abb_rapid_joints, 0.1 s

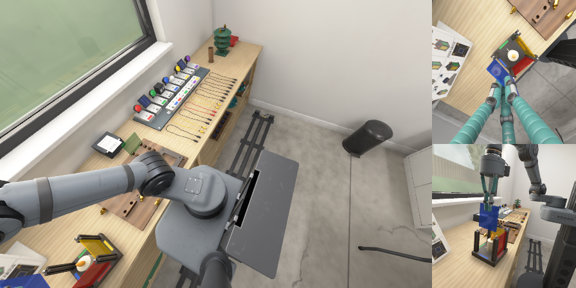R joints -12 -53 42 59 -28 94 -134, 403 448 279, 0 0 -100, -15 -99 0, 7. Torso joints 820. Base. Camera -31 107 839, 23 -48 -85, -90 -43 0
MoveAbsJ [-12.4,-53.0,42.4,58.9,-28.3,94.1,-134.5], vmax, fine, tool0;
g_MoveTo 7.3;
Set_torso [820.0];
Set_base [0.0,0.0,0.0];

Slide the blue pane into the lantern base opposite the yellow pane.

MoveAbsJ [-12.0,-53.4,43.0,59.2,-27.8,92.9,-134.0], vmax, fine, tool0;
g_MoveTo 0.5;
Set_base [0.0,-0.1,0.0];
